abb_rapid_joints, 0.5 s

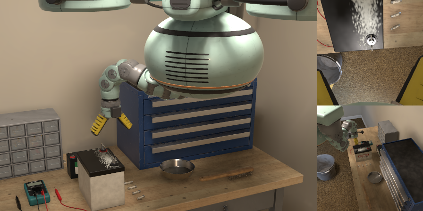R joints -80 10 -32 20 -59 -38 42, 114 359 1190, 1 -1 -100, 75 -66 1, 87. Torso joints 947. Camera -1219 -326 1754, 89 34 -30, 35 -93 0
MoveAbsJ [-80.3,9.9,-31.7,19.7,-58.8,-38.3,42.2], vmax, fine, tool0;
g_MoveTo 87.0;
Set_torso [947.0];

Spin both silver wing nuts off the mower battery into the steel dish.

MoveAbsJ [-80.4,10.1,-32.1,19.8,-59.6,-38.5,41.9], vmax, fine, tool0;
Set_torso [892.0];
